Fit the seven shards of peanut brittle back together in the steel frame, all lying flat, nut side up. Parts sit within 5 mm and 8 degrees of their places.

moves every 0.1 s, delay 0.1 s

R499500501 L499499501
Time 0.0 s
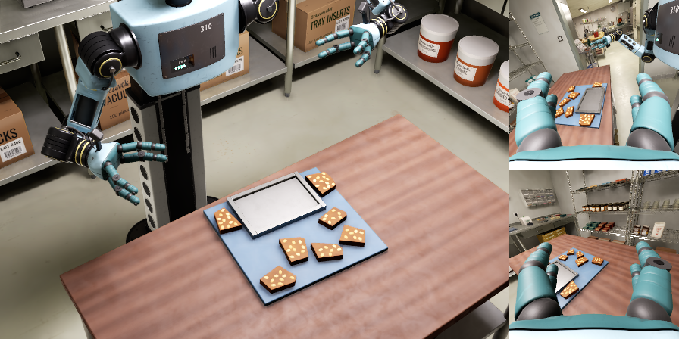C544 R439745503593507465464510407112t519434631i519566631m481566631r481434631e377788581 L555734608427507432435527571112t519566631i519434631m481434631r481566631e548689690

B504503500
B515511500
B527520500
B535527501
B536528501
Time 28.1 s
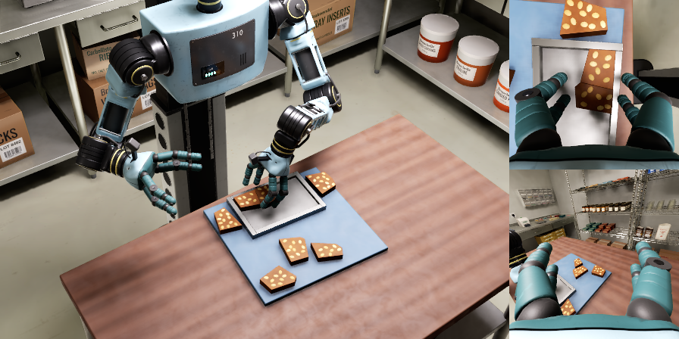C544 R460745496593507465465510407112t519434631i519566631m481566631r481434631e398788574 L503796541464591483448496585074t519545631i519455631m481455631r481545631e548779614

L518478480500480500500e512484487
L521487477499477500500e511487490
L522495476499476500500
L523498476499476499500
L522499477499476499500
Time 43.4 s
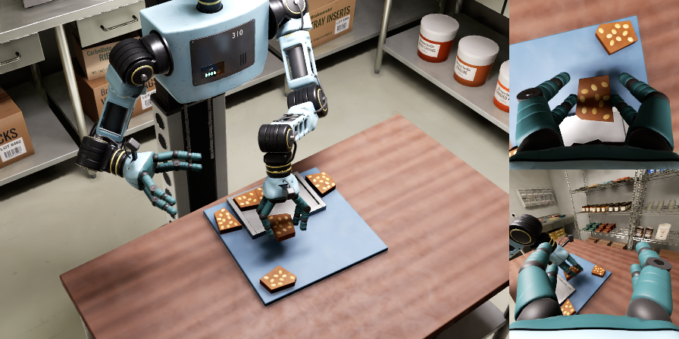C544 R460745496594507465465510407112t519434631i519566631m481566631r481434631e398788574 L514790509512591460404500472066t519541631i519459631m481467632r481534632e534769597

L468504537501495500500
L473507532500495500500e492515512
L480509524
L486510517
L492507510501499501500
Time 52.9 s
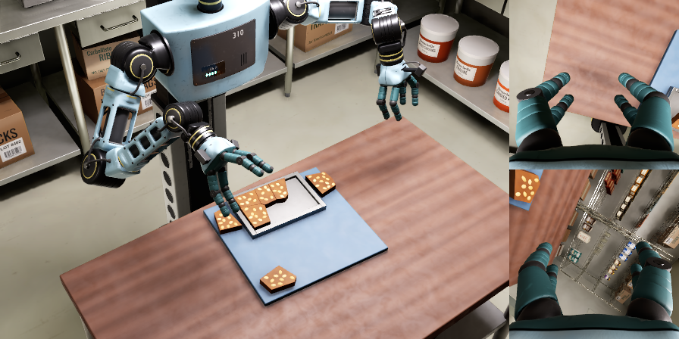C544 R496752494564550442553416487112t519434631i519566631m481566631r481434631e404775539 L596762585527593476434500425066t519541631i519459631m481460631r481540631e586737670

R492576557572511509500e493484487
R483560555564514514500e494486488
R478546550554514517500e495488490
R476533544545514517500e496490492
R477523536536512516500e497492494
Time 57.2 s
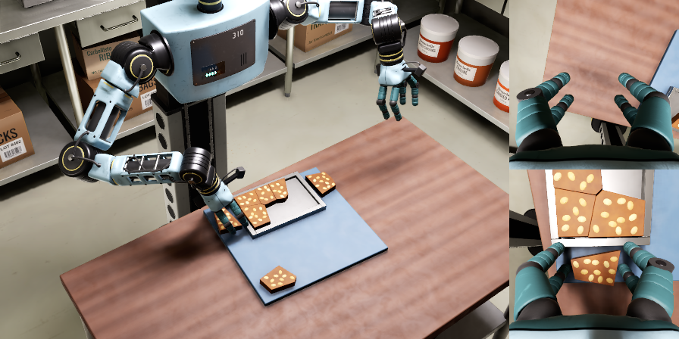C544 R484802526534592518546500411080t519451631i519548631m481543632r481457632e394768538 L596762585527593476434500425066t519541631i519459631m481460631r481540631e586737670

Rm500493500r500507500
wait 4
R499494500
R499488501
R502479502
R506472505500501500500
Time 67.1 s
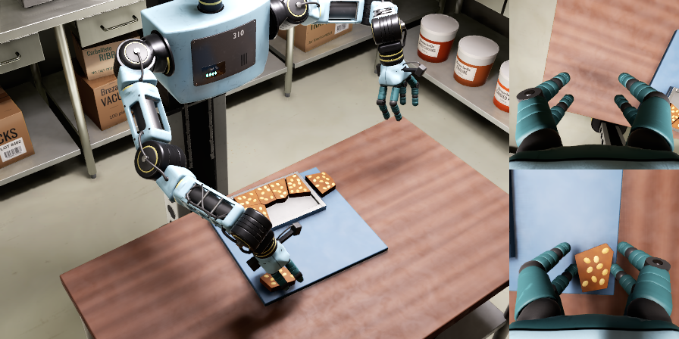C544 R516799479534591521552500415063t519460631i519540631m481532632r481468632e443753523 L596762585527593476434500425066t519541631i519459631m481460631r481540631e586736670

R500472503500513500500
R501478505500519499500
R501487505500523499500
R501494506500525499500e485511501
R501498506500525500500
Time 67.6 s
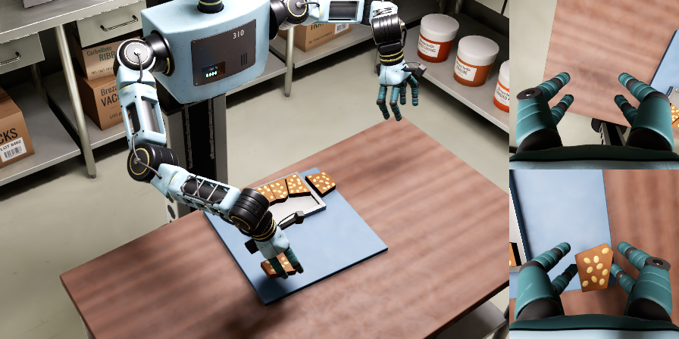C544 R517791481539591511528500404063t519460631i519540631m481532632r481468632e438756523 L596762585527593476434500425066t519541631i519459631m481460631r481540631e586736670

R501499506501525500500
R501499506501525500500
R501499506500526499500
R500499506500526499500
R500500506500525500500
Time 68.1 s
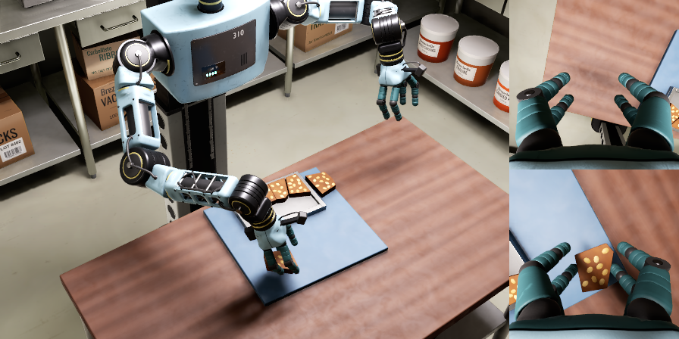C544 R518790482541591498496500400064t519460631i519540631m481532632r481468632e434760524 L596762585527593476434500425066t519541631i519459631m481460631r481540631e586736670

R500499505500525500500
R500500505500525500500
R500499506500526500500
R499500506500526500500
R499499506500525500500
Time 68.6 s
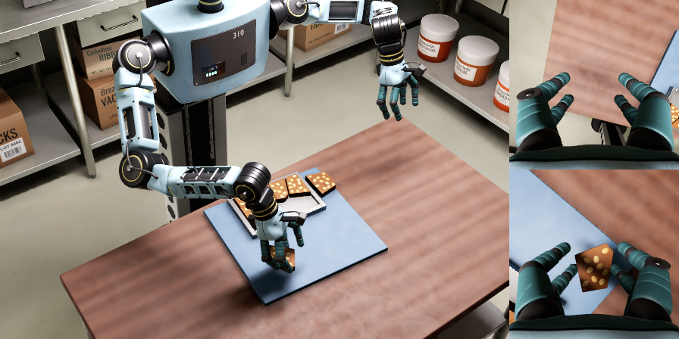C544 R518790484537591484460500408064t519460631i519540631m481532632r481468632e433764526 L596762585527593476434500425066t519541631i519459631m481460631r481540631e586736670

R499499506500525500500
R499499506500525500500
R499499506500526500500
R499499506499526500500
R499499507499526500500
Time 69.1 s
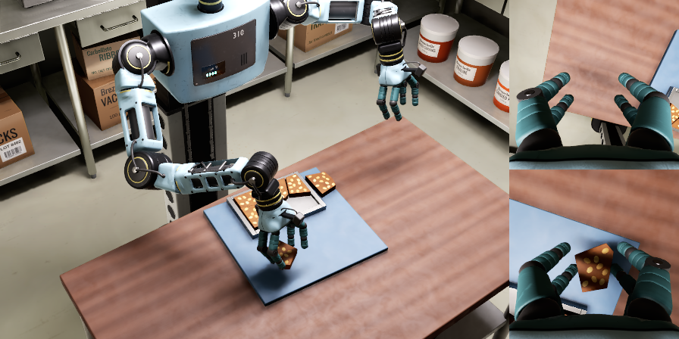C544 R518790486528591470427500432064t519460631i519540631m481532632r481468632e436767529 L596762585527593476434500425066t519541631i519459631m481460631r481540631e586736670

R499500507500525500500e512501504
R499500507500525500500
R498499506500525500500
R498499507500526500500
R498500507500526500500
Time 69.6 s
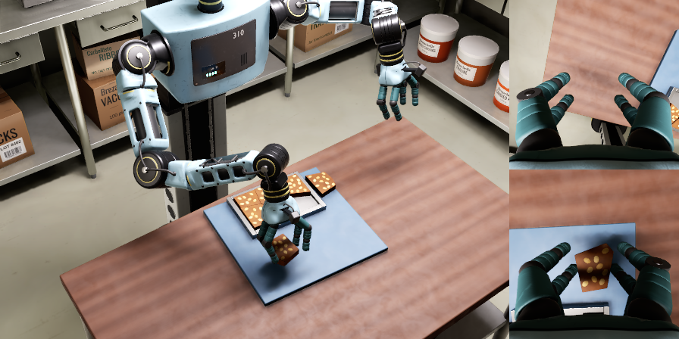C544 R518790488517591463409500459064t519460631i519540631m481532632r481468632e440768531 L596762585527593476434500425066t519541631i519459631m481460631r481540631e586736670

R498502507500525500500
R498506507500522500500
R498509506500518500500
R498509504500512500500
hold
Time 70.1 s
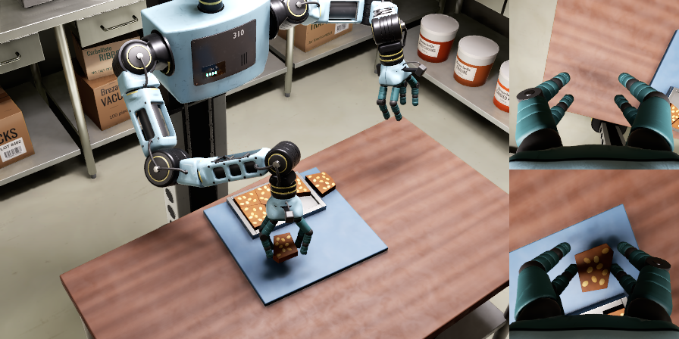C544 R517793491504592460400500492064t519460631i519540631m481532632r481468632e446769535 L596762585527593476434500425066t519541631i519459631m481460631r481540631e586736670

hold
hold
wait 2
R498507499499500500500
R497515499
R497519499
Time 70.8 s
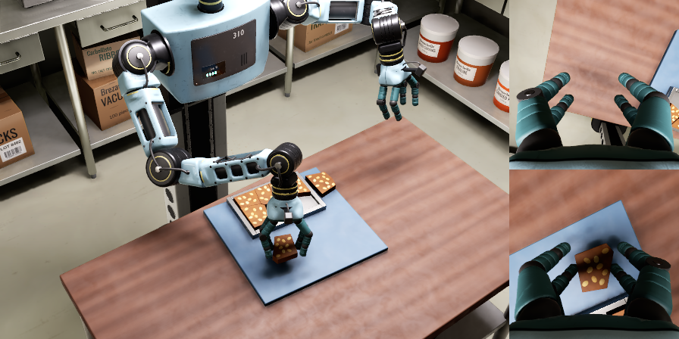C544 R517795491502591459400500494064t519460631i519540631m481532632r481468632e446770535 L596762585527593476434500425066t519541631i519459631m481460631r481540631e586736670

R498518500
R499514500
R499510500
hold
hold
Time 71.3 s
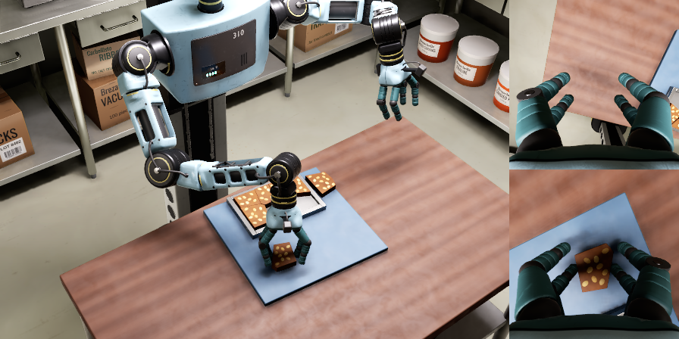C544 R517801491502591459400500494064t519460631i519540631m481532632r481468632e445772537 L596762585527593476434500425066t519541631i519459631m481460631r481540631e586736670

hold
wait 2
Rm500507500r500493500
Rm500509500r500491500
Rm500510500r500490500
Rm500506500r500495500
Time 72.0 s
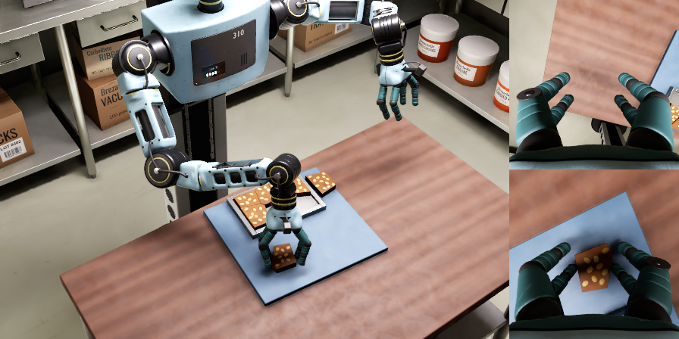C544 R517802490502591459400500494064t519460631i519540631m481537632r481462632e445772537 L596762585527593476434500425066t519541631i519459631m481460631r481540631e586736670

Rm500501500r500500499
Rm500498499
Rr500502500
hold
Rr500501500
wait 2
R499489501500499500500t500493500i500507500m500508500r500492500e501495495
R499479501500497500500e501492492
R499472501500491500500
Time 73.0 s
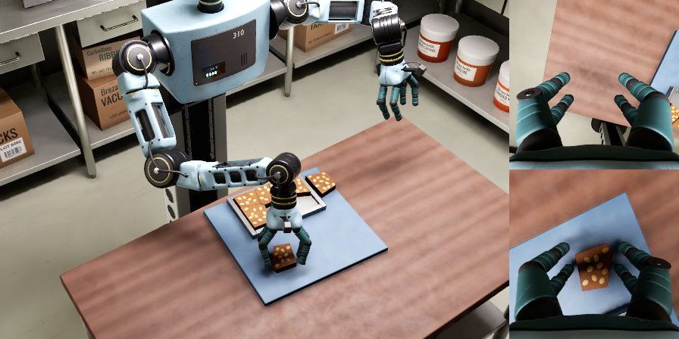C544 R517799491503591459400500493073t519455631i519544631m481543631r481456631e445771536 L596762585527593476434500425066t519541631i519459631m481460631r481540631e586737670

R500474501500484500500
R500481500500479500500
R501490501500476500500
R501496501500475500500
R501499502500475500500
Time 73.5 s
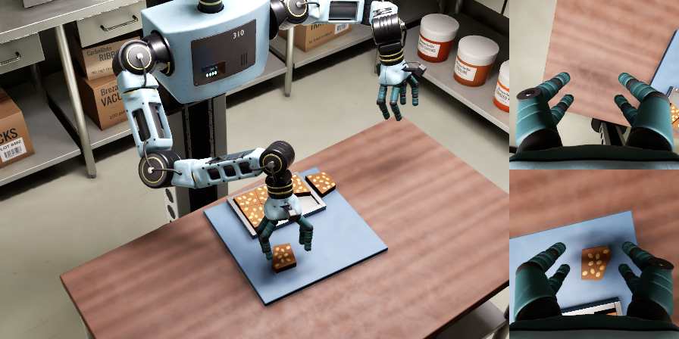C544 R518792491513591461405500469077t519453631i519546631m481546631r481454631e443769533 L596762585527593476434500425066t519541631i519459631m481460631r481540631e586737670

R501499502500475500500
R500500502501475500500
R500499502501474500500
R500500502501474500500e487495493
R501500502500475500500
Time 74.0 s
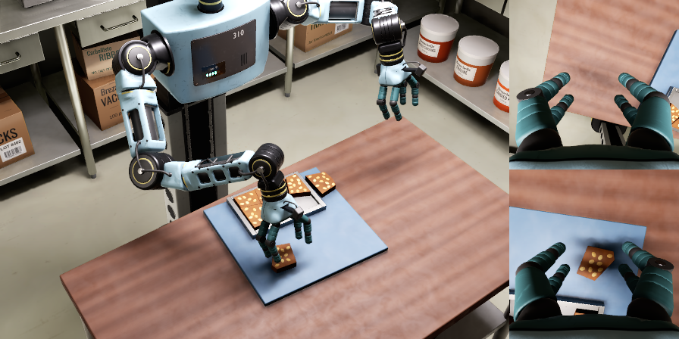C544 R519792492527591469425499434077t519453631i519546631m481546631r481454631e436769531 L596762585527593476434500425066t519541631i519459631m481460631r481540631e586737670

R501499502500475499500
R500499502500475499500
R500499502501475499500
R500500502501475500500
R500499502500475500500
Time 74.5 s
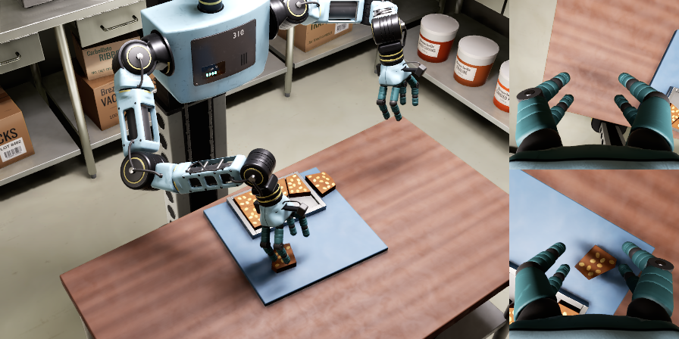C544 R520792493535591480450500413077t519453631i519546631m481546631r481454631e433767529 L596762585527593476434500425066t519541631i519459631m481460631r481540631e586736670

R500499503500475500500
R499499503500475500500
R499500503500475500500
R499499503500475500500
R499499503500475500500
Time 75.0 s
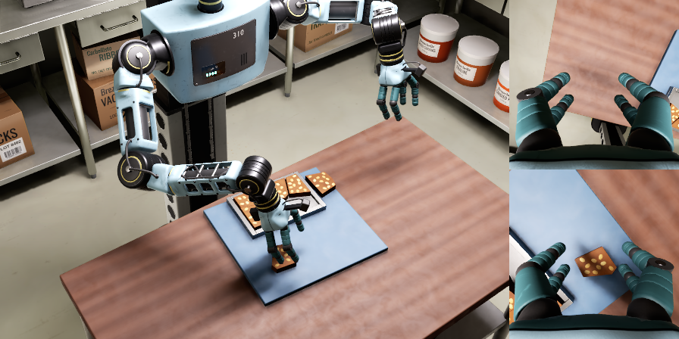C544 R520792494540591495488500401077t519453631i519546631m481546631r481454631e431765527 L596762585527593476434500425066t519541631i519459631m481460631r481540631e586736670

R499499503501475500500
R498501503501475500500
R498502503500476500500
R498507503500478500500
R498510503500481500500
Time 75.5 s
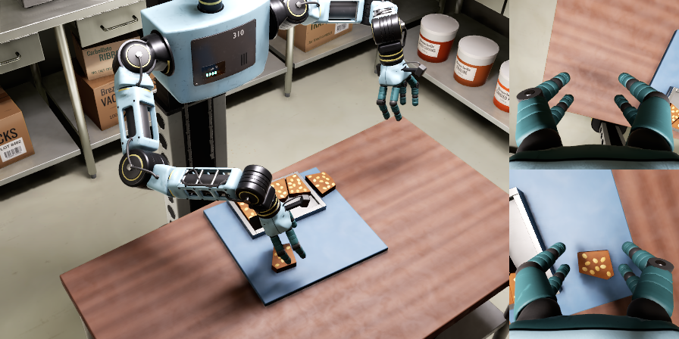C544 R520792495539592508520500402077t519453631i519546631m481546631r481454631e433763526 L596762585527593476434500425066t519541631i519459631m481460631r481540631e586736670

R499509502500488499500
R499505501500494499500
hold
hold
hold
R498507500500500501500
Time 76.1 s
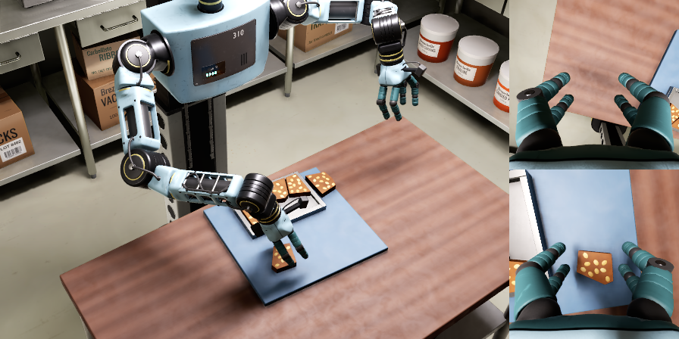C544 R520795496539591514534500406077t519453631i519546631m481546631r481454631e434762526 L596762585527593476434500425066t519541631i519459631m481460631r481540631e586736670

R497515500
R497519500
R498516500
R498510500
hold
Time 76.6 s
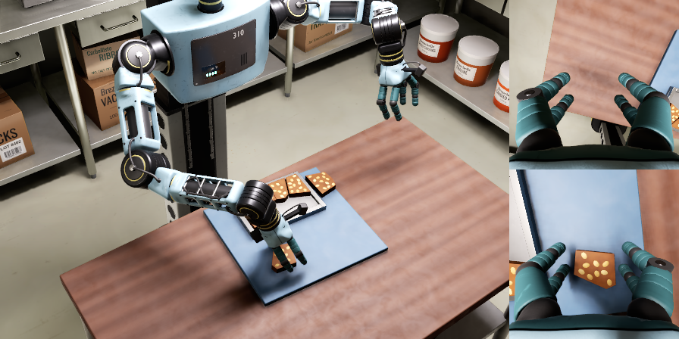C544 R520801496538592514534500406077t519453631i519546631m481546631r481454631e434764527 L596762585527593476434500425066t519541631i519459631m481460631r481540631e586736670

hold
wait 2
Rm500490500r500510500
hold
Rm500490500r500510500
Rm500492500r500508500
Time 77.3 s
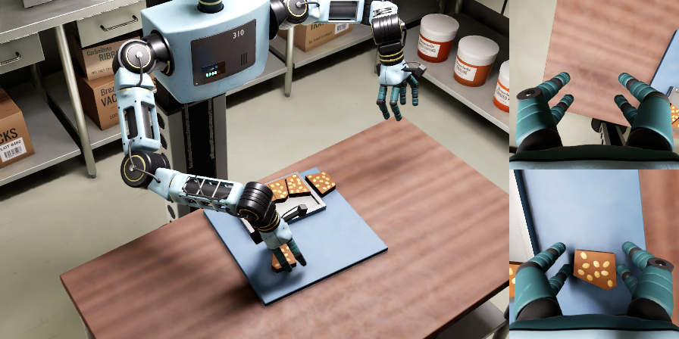C544 R520802496538592514534500406077t519453631i519546631m481540631r481460631e434764527 L596762585527593476434500425066t519541631i519459631m481460631r481540631e586736670

Rm500491499r500509499
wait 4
R499495501
R499489501
R500479502500501500500
R500473504500503500500
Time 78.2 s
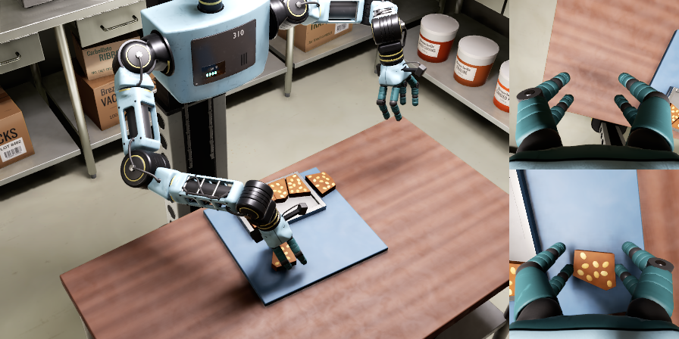C544 R520799496538592514534500406077t519453631i519546631m481539631r481461631e434763526 L596762585527593476434500425066t519541631i519459631m481460631r481540631e586736670

R503470510500509500500
R505472517500515500500e498499499
R507480523500521499500e497504502
R508489526500523499500
R508496527500524499500
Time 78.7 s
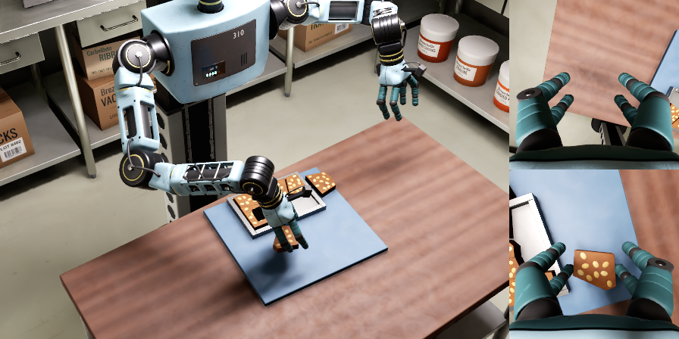C544 R522789502540592505513500401077t519453631i519546631m481539631r481461631e433764526 L596762585527593476434500425066t519541631i519459631m481460631r481540631e586736670

R508499527501524500500
R508499527501524500500
R508499527501524500500
R508499527500524499500
R508500527500524500500
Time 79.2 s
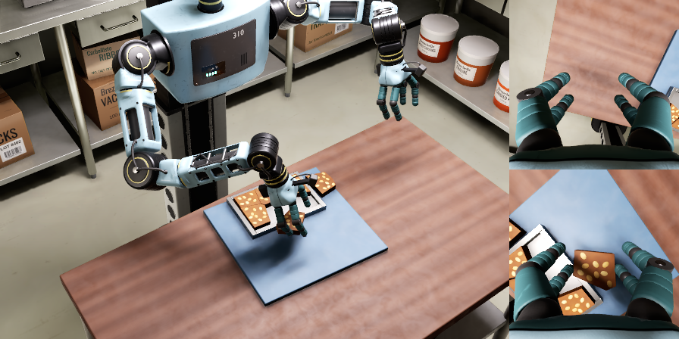C544 R526789513539592492478500402077t519453631i519546631m481539631r481461631e435768530 L596762585527593476434500425066t519541631i519459631m481460631r481540631e586736670

R508499527500524500500
R507499527500524500500
R507499527500524500500
R507500527499524500500
R507499527499524500500
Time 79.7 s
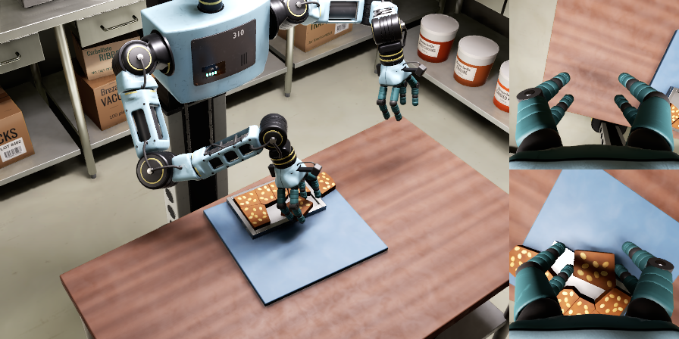C544 R529789522535592480449500414077t519453631i519546631m481539631r481461631e440771534 L596762585527593476434500425066t519541631i519459631m481460631r481540631e586736670

R506500528500524500500e522504514
R506502527500524500500
R506506526500523500500
R504511521500518500500
R502513516500513500500
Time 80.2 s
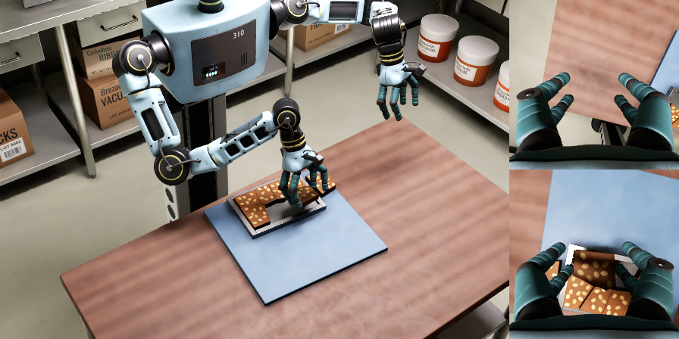C544 R533791534525592468422500438077t519453631i519546631m481539631r481461631e451774542 L596762585527593476434500425066t519541631i519459631m481460631r481540631e586737670

R500510509
R500505504
hold
hold
hold
R498501499501501497500
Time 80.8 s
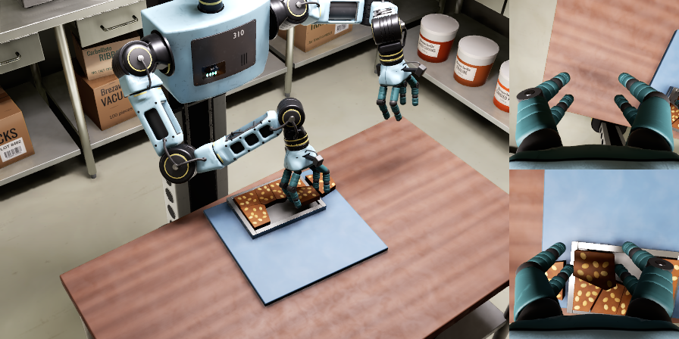C544 R533794536523592467418500443077t519453631i519546631m481539631r481461631e452775545 L596762585527593476434500425066t519541631i519459631m481460631r481540631e586737670

R497503498501501495500
R497507498
R497508499
R498508500
R497506501
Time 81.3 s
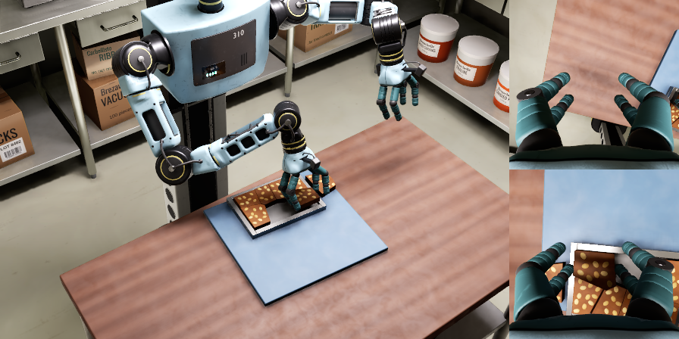C544 R533795536526591467418504444077t519453631i519546631m481539631r481461631e449777545 L596762585527593476434500425066t519541631i519459631m481460631r481540631e586737670

R499507502
R500508502
R500507502
hold
hold
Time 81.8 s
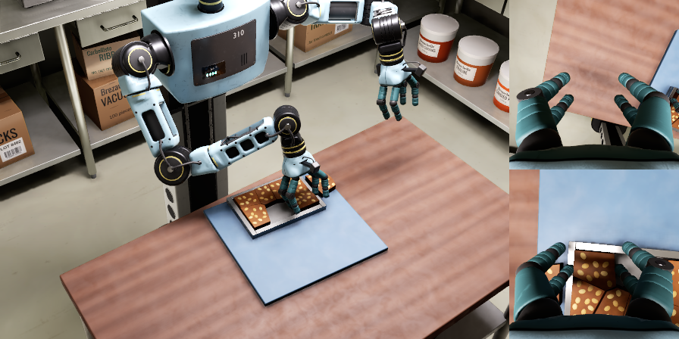C544 R533799536526591467417504444077t519453631i519546631m481539631r481461631e448778546 L596762585527593476434500425066t519541631i519459631m481460631r481540631e586737670

hold
Rm500507500r500493500
Rm500510499r500490499
hold
R499500500500501500500m500506500r500492500
Rm500500501r500499501
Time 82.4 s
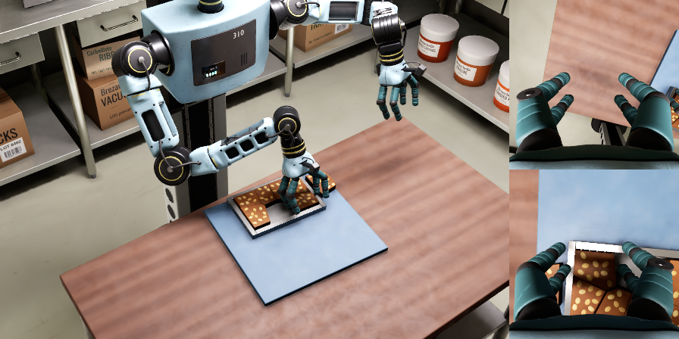C544 R533799536526591467417504444077t519453631i519546631m481546630r481454630e448778546 L596762585527593476434500425066t519541631i519459631m481460631r481540631e586737670

Rm500498501r500502501
hold
hold
hold
R500489502m500501500r500499500
R503480506r500499500
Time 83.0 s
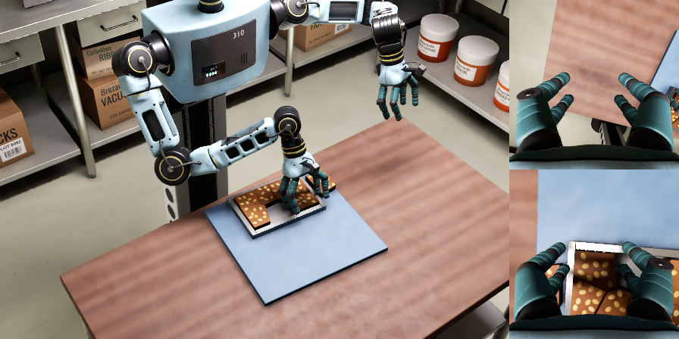C544 R533799536526591467417504444077t519453631i519546631m481546631r481453631e448778546 L596762585527593476434500425066t519541631i519459631m481460631r481540631e586737670

R513475519500500501500e525488504
R523479533500501502500e536485512
R530488544499502503500e541485520
R531498546499502503500
R525506538
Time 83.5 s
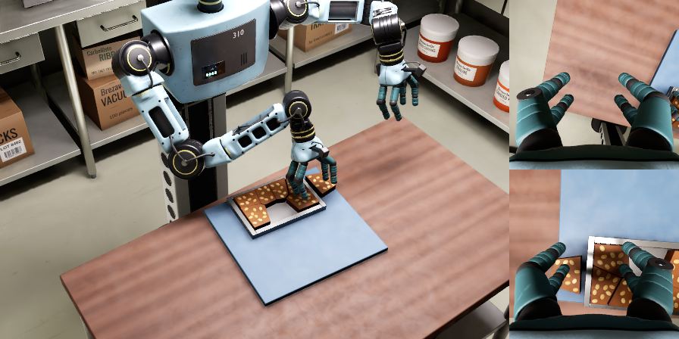C544 R540792545524591467416502445077t519453631i519546631m481547631r481453631e459774549 L596762585527593476434500425066t519541631i519459631m481460631r481540631e586736670

R517511527500501501500
R508509514
R503505506
R500502502
hold
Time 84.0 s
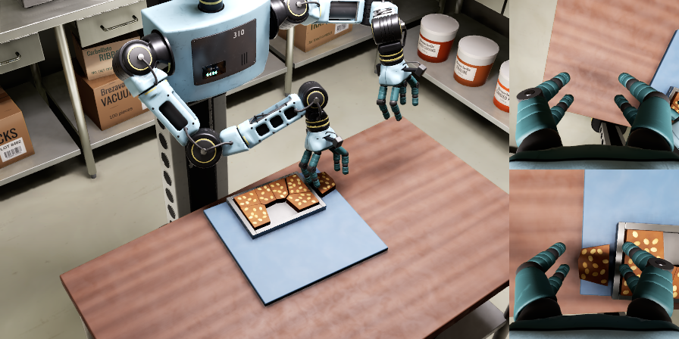C544 R547795555521592466415500447077t519453631i519546631m481547631r481453631e466772556 L596762585527593476434500425066t519541631i519459631m481460631r481540631e586737669

hold
hold
R499502500t500512500i500489500m500488500r500511500
R498504500
R498506500t500511500i500489500m500489500r500511500
